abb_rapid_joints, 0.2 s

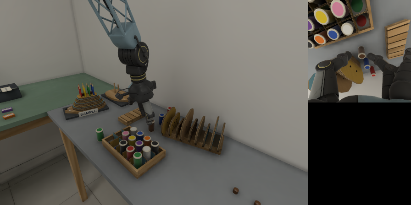R joints -8 45 -5 104 -1 21 -55, 762 31 98, 17 -5 -98, 49 87 4, 46, tips 0 -36 176, 30 124 157, 0 33 178, -30 125 157. Torso joints 584. Base. Camera 291 -358 477, 72 53 -45, 60 -80 2
MoveAbsJ [-7.6,45.2,-4.8,104.4,-0.6,20.7,-55.5], vmax, fine, tool0;
g_MoveTo 45.5;
Set_thumb [0.0,-35.5,176.0];
Set_index [30.3,124.3,157.2];
Set_middle [0.0,33.3,178.1];
Set_ring [-30.3,124.6,157.1];
Set_torso [583.8];
Set_base [0.0,0.0,0.0];

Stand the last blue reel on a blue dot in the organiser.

MoveAbsJ [-13.8,46.3,-11.2,103.5,1.8,19.6,-45.9], vmax, fine, tool0;
Set_thumb [0.0,-35.9,175.9];
Set_index [30.3,123.9,157.6];
Set_middle [0.0,33.4,178.0];
Set_ring [-30.3,123.9,157.5];
Set_base [0.1,0.0,0.0];
